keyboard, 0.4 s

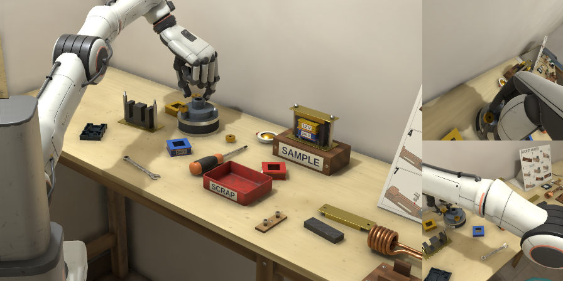R -35 712 1782, 0 100 2, 93 1 -38, 17, tips 21 40 176, 22 95 178, 9 60 103, -14 58 93, -30 56 84. Base. Camera 799, 0 43 90, 100 -1 0

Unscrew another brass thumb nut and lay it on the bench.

> f1 z2 thumb 1 -1 0 middle -1 1 1 little 0 -1 0
